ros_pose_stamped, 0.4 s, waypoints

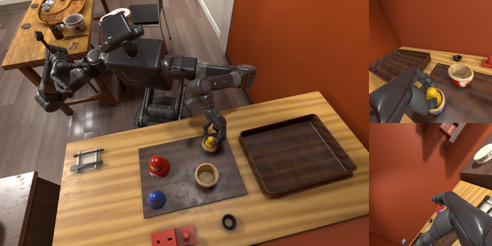R 417 -74 345, 14 99 6, 99 -14 -5, 96, tips 15 -12 123, 21 106 124, 4 106 125, -13 107 122, -28 104 102. L 465 429 101, 44 -12 -89, -35 -94 -4, 24, tips 15 -28 124, 24 -65 125, 6 -68 125, -10 -43 56, -22 -42 51. Base. Camera 825 419 795, -52 -14 -85, -18 98 -5
right_pose: {position: {x: 0.4173, y: -0.0744, z: 0.3447}, orientation: {x: -0.529, y: -0.435, z: -0.538, w: 0.492}}
right_gripper: {position: 0.0960}
right_thumb: {thumb_x: 0.0149, thumb_y: -0.0120, thumb_z: 0.1231}
right_index: {index_x: 0.0211, index_y: 0.1056, index_z: 0.1242}
right_middle: {middle_x: 0.0039, middle_y: 0.1063, middle_z: 0.1253}
right_ring: {ring_x: -0.0126, ring_y: 0.1067, ring_z: 0.1216}
right_little: {little_x: -0.0282, little_y: 0.1044, little_z: 0.1022}
left_pose: {position: {x: 0.4647, y: 0.4286, z: 0.1009}, orientation: {x: 0.956, y: -0.177, z: 0.233, w: 0.020}}
left_gripper: {position: 0.0240}
left_thumb: {thumb_x: 0.0152, thumb_y: -0.0277, thumb_z: 0.1239}
left_index: {index_x: 0.0239, index_y: -0.0654, index_z: 0.1251}
left_middle: {middle_x: 0.0058, middle_y: -0.0679, middle_z: 0.1251}
left_ring: {ring_x: -0.0100, ring_y: -0.0428, ring_z: 0.0559}
left_little: {little_x: -0.0218, little_y: -0.0419, little_z: 0.0512}
base: {forward: 0.0000, left: 0.0000, turn_left: 0.000}

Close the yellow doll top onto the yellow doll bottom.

right_pose: {position: {x: 0.4172, y: -0.0741, z: 0.3448}, orientation: {x: -0.528, y: -0.435, z: -0.538, w: 0.492}}
left_pose: {position: {x: 0.4646, y: 0.4274, z: 0.1004}, orientation: {x: 0.958, y: -0.177, z: 0.226, w: 0.021}}
left_gripper: {position: 0.0269}
left_thumb: {thumb_x: 0.0152, thumb_y: -0.0267, thumb_z: 0.1239}
left_index: {index_x: 0.0239, index_y: -0.0667, index_z: 0.1251}
left_middle: {middle_x: 0.0058, middle_y: -0.0692, middle_z: 0.1251}
left_ring: {ring_x: -0.0103, ring_y: -0.0422, ring_z: 0.0561}
left_little: {little_x: -0.0212, little_y: -0.0411, little_z: 0.0514}
base: {forward: 0.0005, left: 0.0003, turn_left: 0.000}
